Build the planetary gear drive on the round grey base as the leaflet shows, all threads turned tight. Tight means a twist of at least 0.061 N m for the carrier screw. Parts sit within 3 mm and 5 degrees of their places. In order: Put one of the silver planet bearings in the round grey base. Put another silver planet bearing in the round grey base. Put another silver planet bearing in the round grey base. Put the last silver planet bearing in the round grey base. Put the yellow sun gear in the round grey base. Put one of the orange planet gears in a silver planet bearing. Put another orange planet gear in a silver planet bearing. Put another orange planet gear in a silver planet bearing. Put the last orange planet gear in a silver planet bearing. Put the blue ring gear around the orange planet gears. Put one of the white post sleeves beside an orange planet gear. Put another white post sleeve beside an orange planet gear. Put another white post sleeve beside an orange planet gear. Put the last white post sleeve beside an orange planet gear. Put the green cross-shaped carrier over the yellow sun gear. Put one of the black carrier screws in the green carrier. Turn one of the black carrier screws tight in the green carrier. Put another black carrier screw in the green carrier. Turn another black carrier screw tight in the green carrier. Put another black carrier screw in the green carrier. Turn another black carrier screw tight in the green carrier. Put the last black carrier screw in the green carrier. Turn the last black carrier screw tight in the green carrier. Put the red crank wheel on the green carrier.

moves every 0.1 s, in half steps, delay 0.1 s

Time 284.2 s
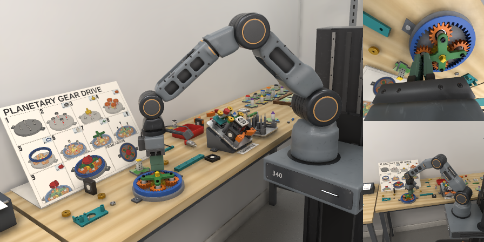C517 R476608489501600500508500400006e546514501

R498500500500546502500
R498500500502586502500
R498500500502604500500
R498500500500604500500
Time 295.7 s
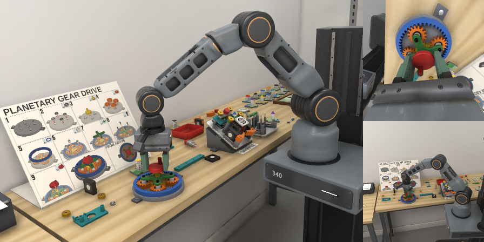C517 R476603479500600500401500511047e547513497

R500500502
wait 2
R500502500
R500506500
R500510500
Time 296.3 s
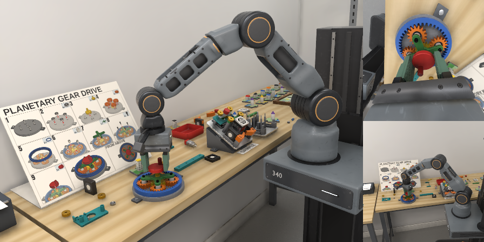C517 R476604479500600500401500511047e547513497

R500510500
R500508500
R500508500
R500508500
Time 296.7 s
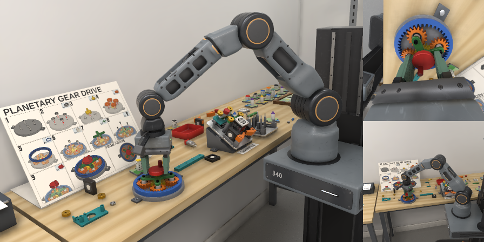C517 R476606479500600500401500511047e547514497

R500510500
R500508500
hold
hold
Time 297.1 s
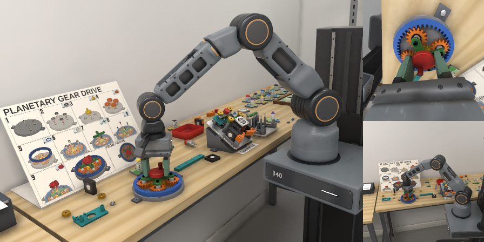C517 R476607479500600500401500511047e546514496

R500502500500500500510
R500502500500500500508
hold
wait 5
R500486500
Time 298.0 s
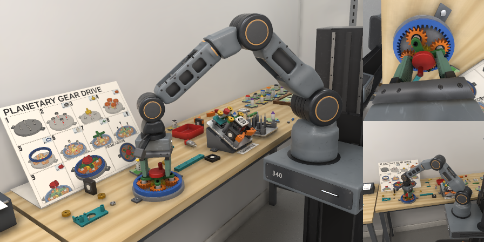C517 R476607479500600500401500511055e546514496

R500468500
R502444500
R506426502500500500516
R522420506
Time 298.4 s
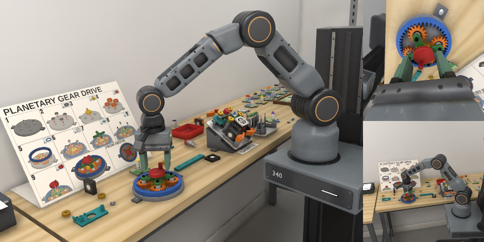C517 R476601479500600500401500511055e549512497

R536430510500500500525
R538454510
R530478508
R514492504
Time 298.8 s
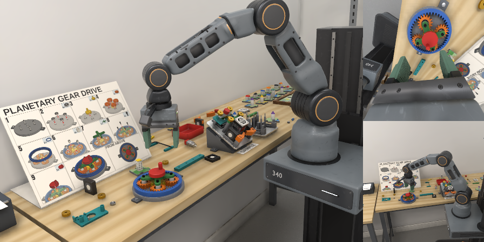C517 R483586481499600500401500511072e558505499

hold
hold
hold
hold
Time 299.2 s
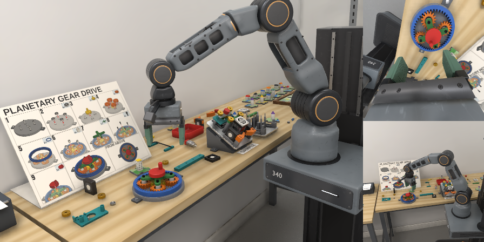C517 R484585481500600500401500511080e560504500

hold
hold
hold
hold
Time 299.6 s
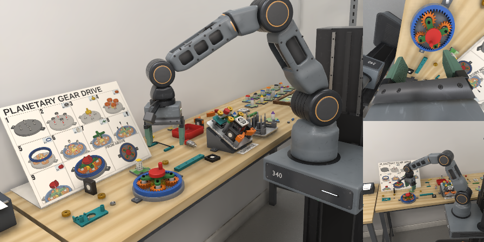C517 R484585481500600500401500511080e560504500

hold
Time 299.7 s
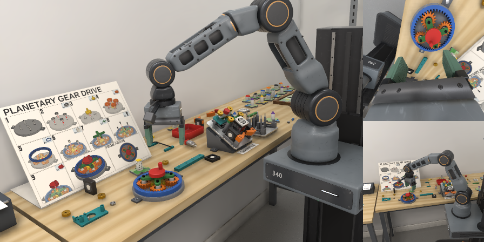C517 R484585481500600500401500511080e560504500

R502500500
hold
R500500500
done
